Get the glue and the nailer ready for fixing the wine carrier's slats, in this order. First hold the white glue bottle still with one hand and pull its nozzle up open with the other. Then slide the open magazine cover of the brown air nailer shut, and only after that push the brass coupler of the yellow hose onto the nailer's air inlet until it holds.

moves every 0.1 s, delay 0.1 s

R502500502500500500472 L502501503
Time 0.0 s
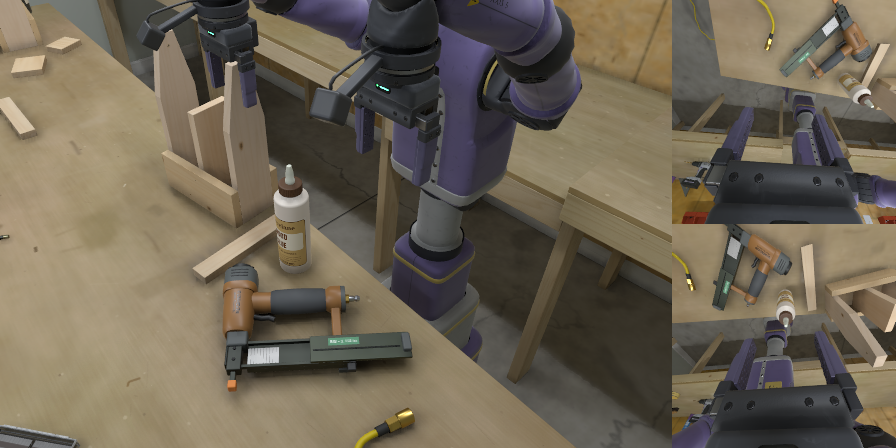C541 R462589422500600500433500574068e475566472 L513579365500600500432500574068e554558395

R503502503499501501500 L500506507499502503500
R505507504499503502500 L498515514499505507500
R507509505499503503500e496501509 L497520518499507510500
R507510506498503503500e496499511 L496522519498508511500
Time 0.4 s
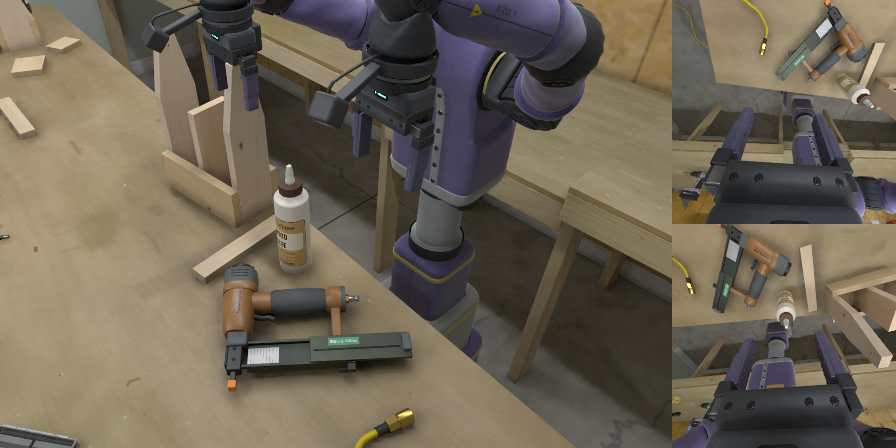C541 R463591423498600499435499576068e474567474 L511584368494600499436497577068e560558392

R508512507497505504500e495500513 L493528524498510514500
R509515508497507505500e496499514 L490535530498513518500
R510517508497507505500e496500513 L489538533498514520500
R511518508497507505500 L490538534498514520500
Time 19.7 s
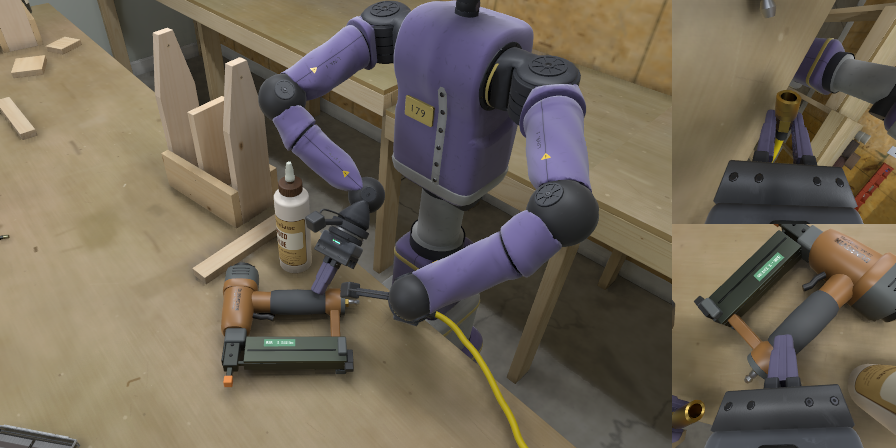C541 R489674405454565440421501561000e475611462 L530678403510578561524438575017e568605377

L482509515501480493500
L475509507501490497500
L482506504500496499500
hold
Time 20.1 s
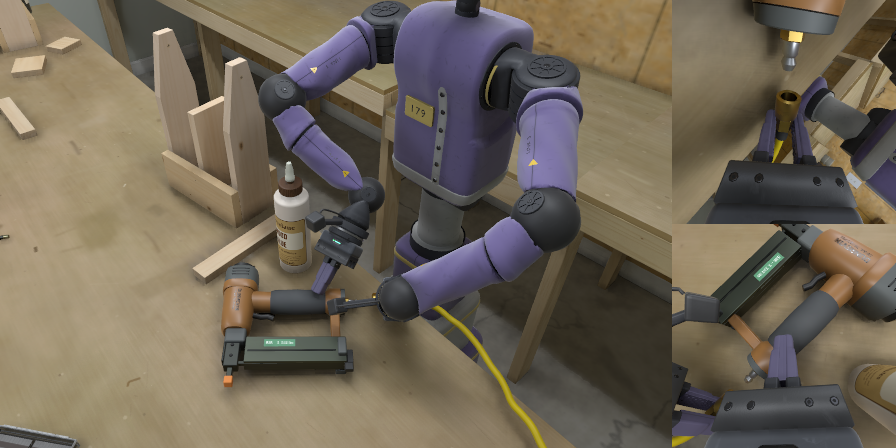C541 R489674405454565440421501561000e475611462 L522682409502576565500435576017e564609379

hold
hold
hold
hold
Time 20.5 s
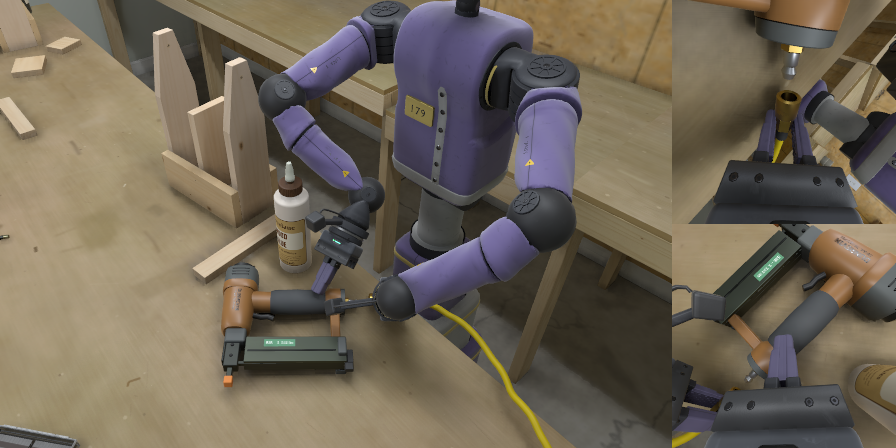C541 R489674405454565440421501561000e475611462 L521683409501577564500436577017e563609379

hold
L499500500
hold
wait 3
L496500500
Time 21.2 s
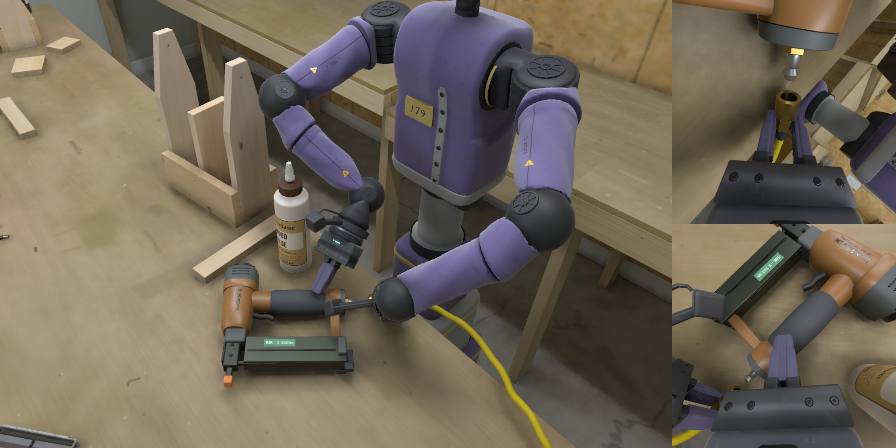C541 R489674405454565440421501561000e475611462 L521683408501577564500436577017e563610379

L492500499
L491499500
L492499500
L493500501
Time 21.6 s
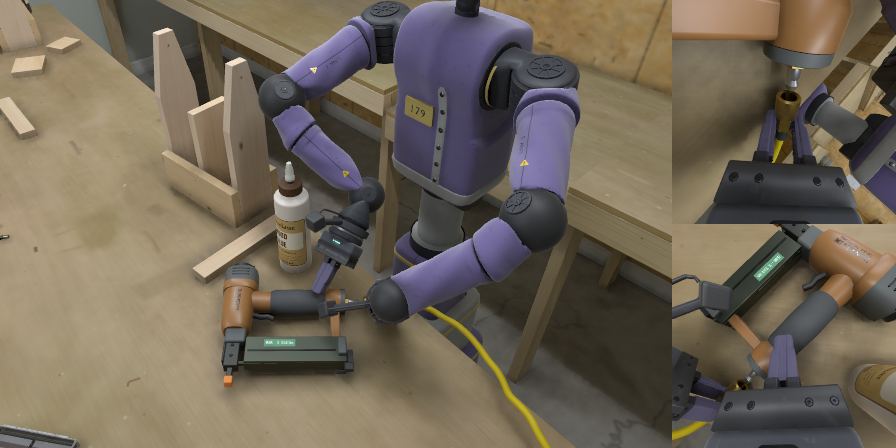C541 R489674405454565440421501561000e475611462 L518683408501577564500436577017e560610380

L493499502500499500500
L491499501
L491499501
L492499502
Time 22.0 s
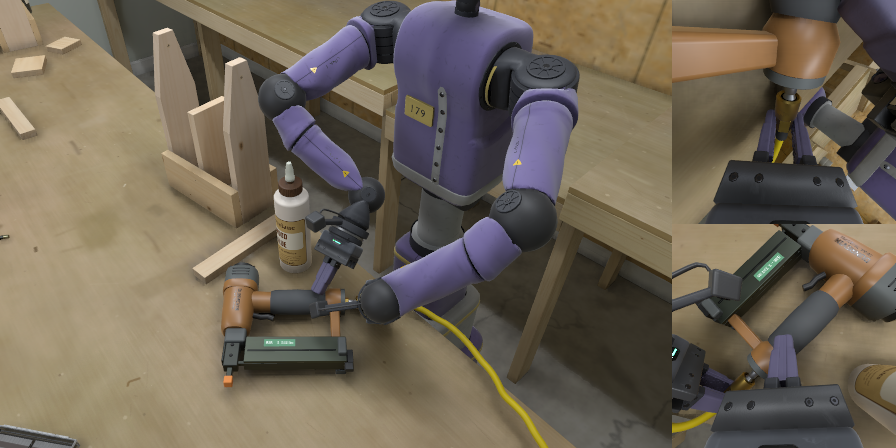C541 R489674405454565440421501561000e475611462 L515683407501577564500436577017e557611381

L493499502
L494499501
L495499501
L493500501
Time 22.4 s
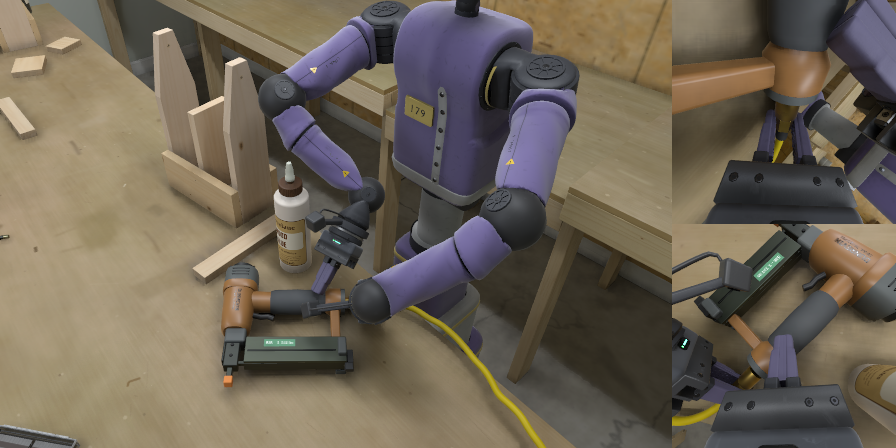C541 R489674405454565440421500561000e475611462 L512682407502576564499436576017e555612383

L491499501
hold
hold
hold
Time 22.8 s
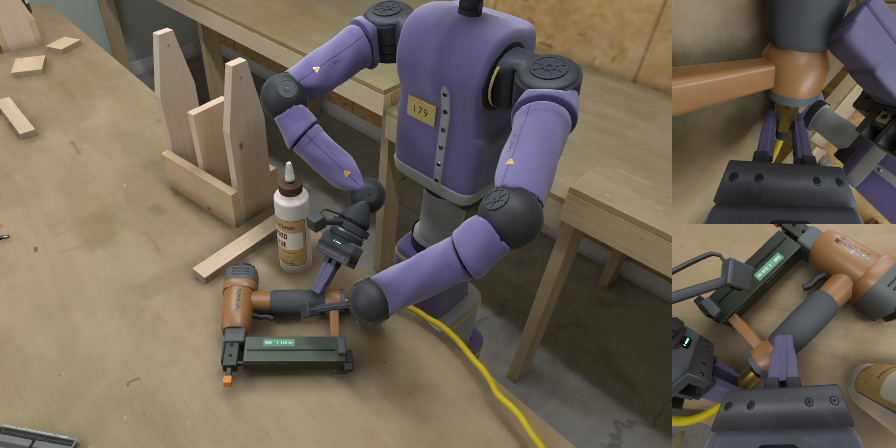C541 R489674406453565440421500561000e475611462 L512683407502576565499435576017e554612383

R501508502 L495499501
L497499501
L500499501
L502499501
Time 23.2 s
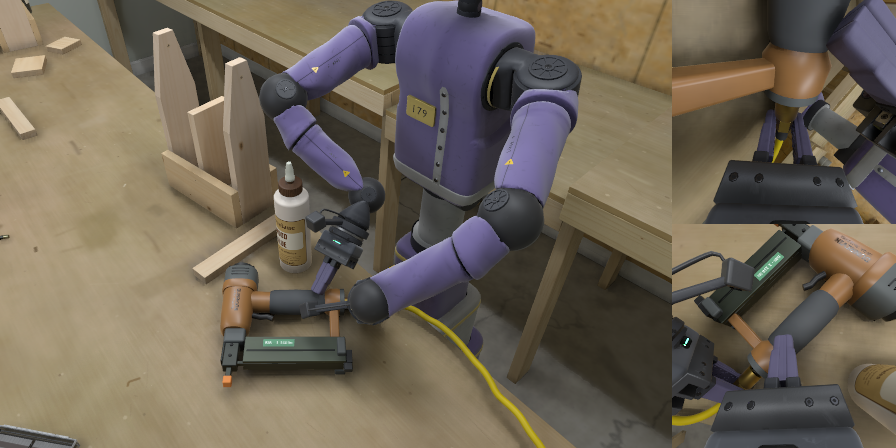C541 R489674406454565440421500561000e475611462 L512683407502576564499436576017e554612383

R500508502502500499500
hold
L502499501500499500500
hold
L501499501500500500500
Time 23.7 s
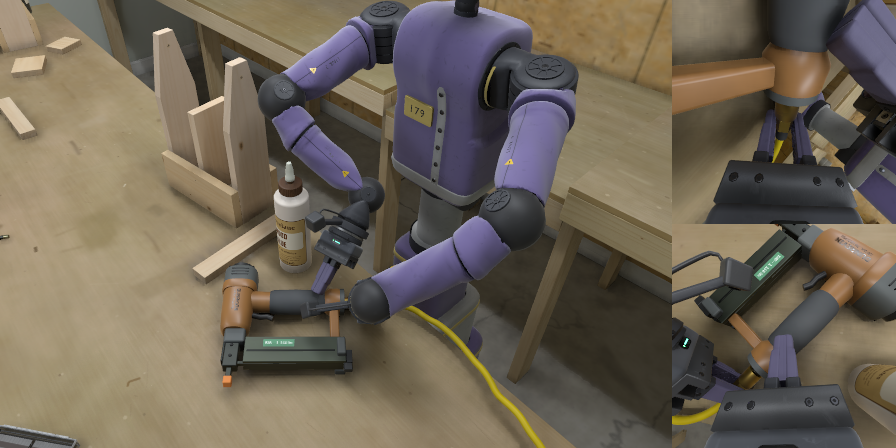C541 R489674406454565440421501561000e475611462 L512683407501577564499436577017e555612382

hold
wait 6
L501499501500500500525
hold
hold
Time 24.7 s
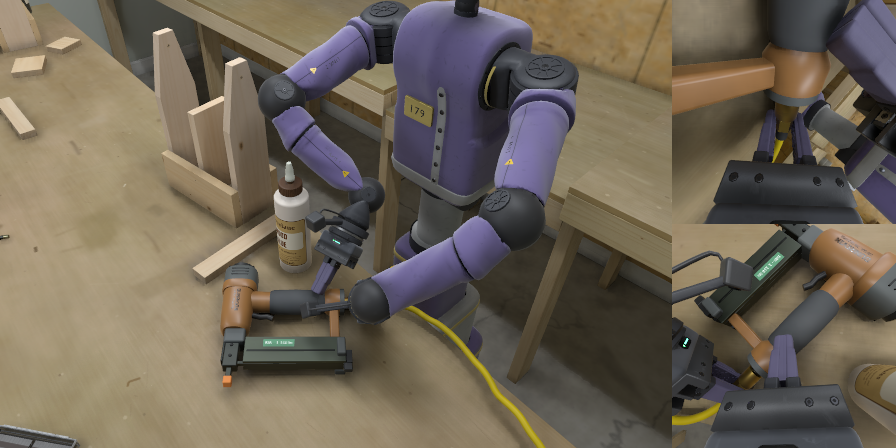C541 R489674406454565440421501561000e475611462 L512683407501577564500436577017e555612382

hold
hold
R500508501
hold
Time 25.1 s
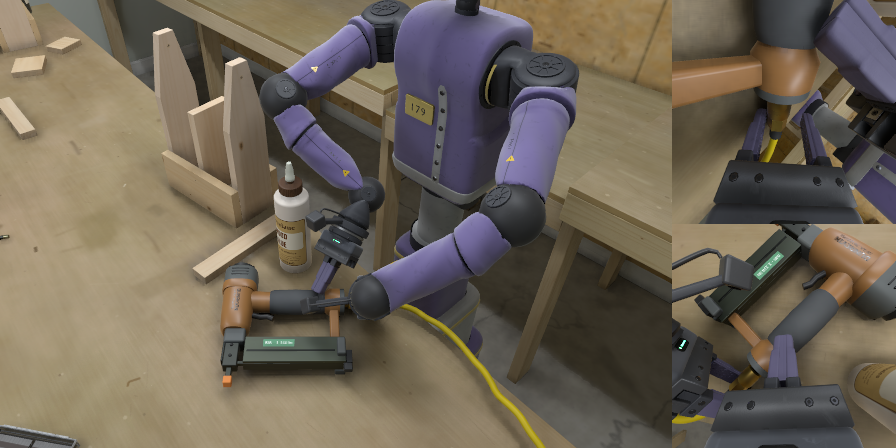C541 R489674406454565439421501561000e475611462 L512681409501576565500435576039e555611382

R500506501 L500499492
R500502501 L500492485498499500521
R500498501 L500482482499499500500
R500492501501500500540 L500474481
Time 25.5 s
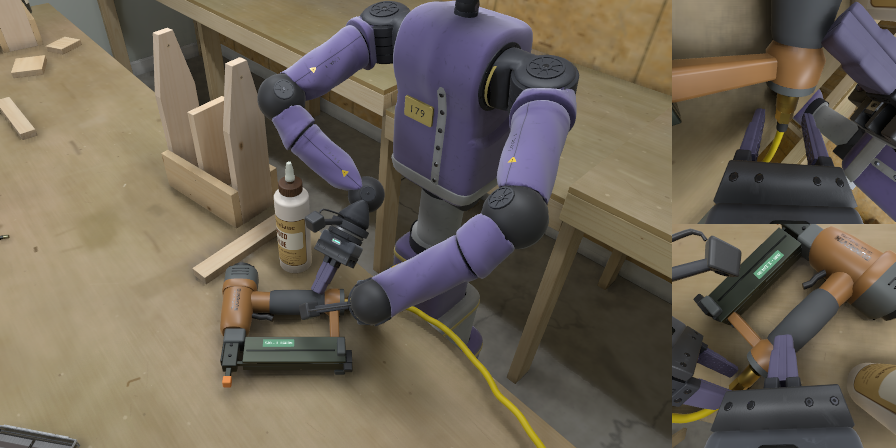C541 R489674405455566440421500561000e475611462 L511679404501576565499435576042e556610382

R501481503500500500540 L501470480
R501472503500500500540 L501469479
R501465502500500500540e494476502 L501477485
R501461501500500500532e495470501 L501490494
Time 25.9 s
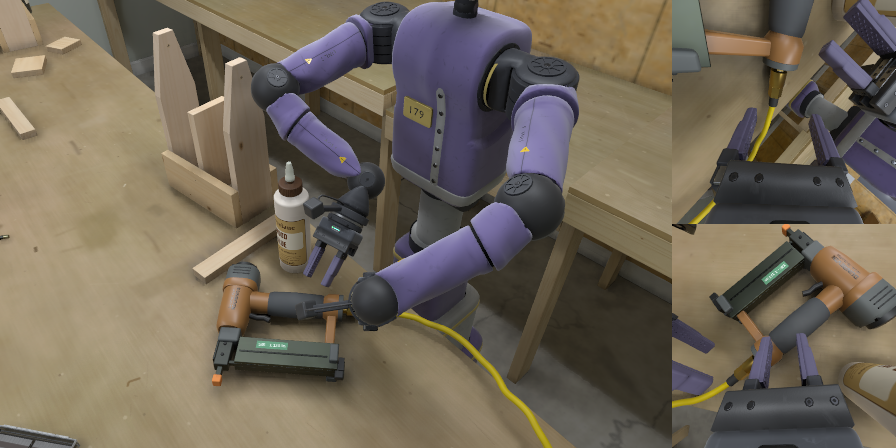C541 R489665406455567441421500561035e473606463 L511667394500577564499436577060e558604379

R500470501
R500487501
hold
hold
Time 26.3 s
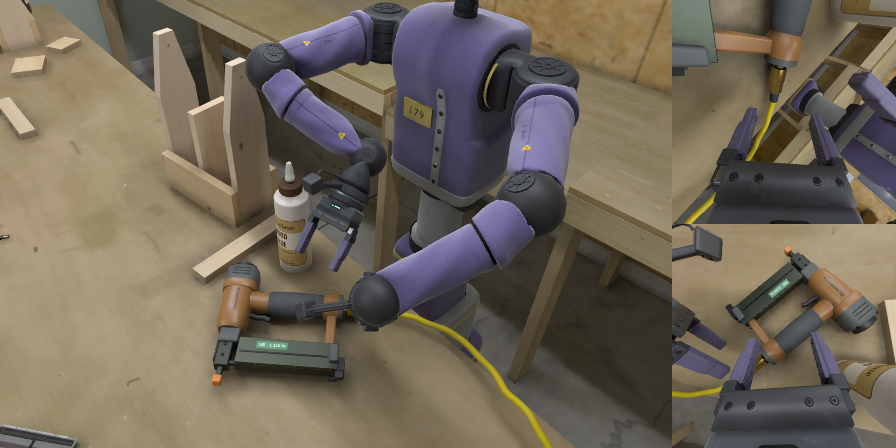C541 R489655406455567441421500561060e471597463 L511665393501577564499436577060e558603379

R500499502
hold
L501499503
hold
hold
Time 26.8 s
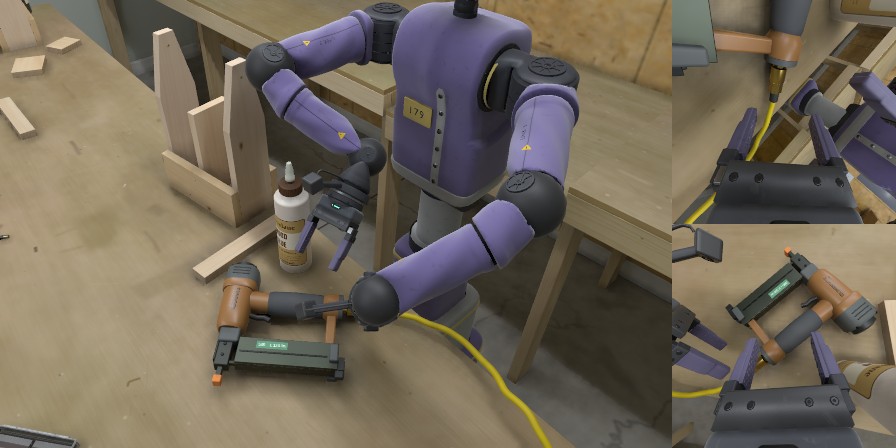C541 R489655406455567441421500561060e471597463 L511665393501577564499436577060e559603379

hold
hold
hold
hold
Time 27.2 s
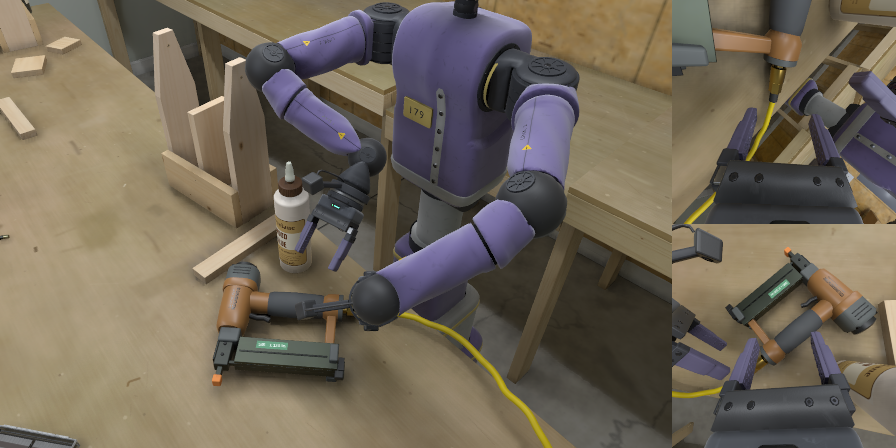C541 R489655406455567441421500561060e471597463 L511665393501577564499436577060e559603379

hold
hold
hold
hold
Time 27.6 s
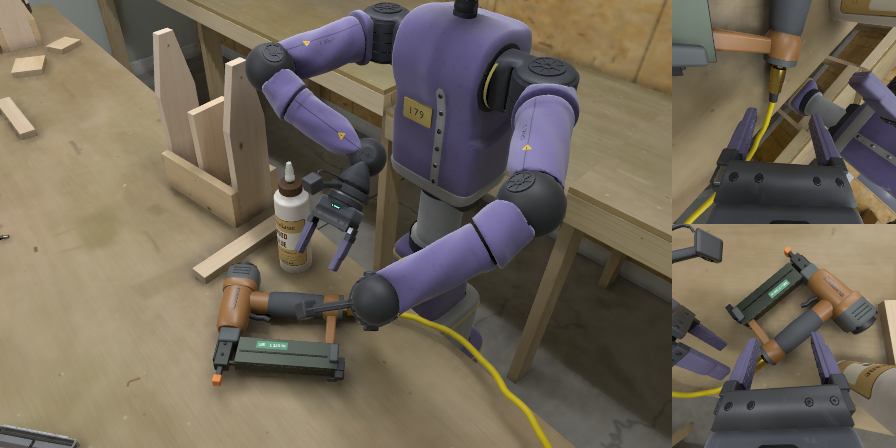C541 R489655406455567441421500561060e471597463 L511665393501577564499436577060e559603379

done
